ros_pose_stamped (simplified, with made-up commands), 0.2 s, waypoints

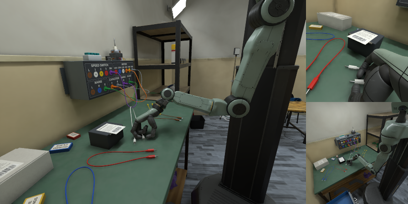R 464 -372 801, 34 28 -90, 64 -77 0, 9, tips 22 36 129, 24 77 131, 8 52 85, -13 48 79. Base. Camera 868 90 1173, -69 -67 -28, -69 73 -3
pose: {position: {x: 0.4637, y: -0.3722, z: 0.8005}, orientation: {x: -0.916, y: -0.331, z: -0.211, w: 0.076}}
gripper: {position: 0.0094}
thumb: {thumb_x: 0.0225, thumb_y: 0.0360, thumb_z: 0.1287}
index: {index_x: 0.0236, index_y: 0.0769, index_z: 0.1307}
middle: {middle_x: 0.0081, middle_y: 0.0521, middle_z: 0.0853}
ring: {ring_x: -0.0134, ring_y: 0.0485, ring_z: 0.0787}
base: {forward: 0.0000, left: 0.0000, turn_left: 0.000}

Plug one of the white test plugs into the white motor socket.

pose: {position: {x: 0.4593, y: -0.3807, z: 0.8004}, orientation: {x: -0.916, y: -0.331, z: -0.211, w: 0.077}}
gripper: {position: 0.0103}
thumb: {thumb_x: 0.0226, thumb_y: 0.0360, thumb_z: 0.1284}
index: {index_x: 0.0236, index_y: 0.0777, index_z: 0.1310}
middle: {middle_x: 0.0081, middle_y: 0.0523, middle_z: 0.0892}
ring: {ring_x: -0.0134, ring_y: 0.0485, ring_z: 0.0792}
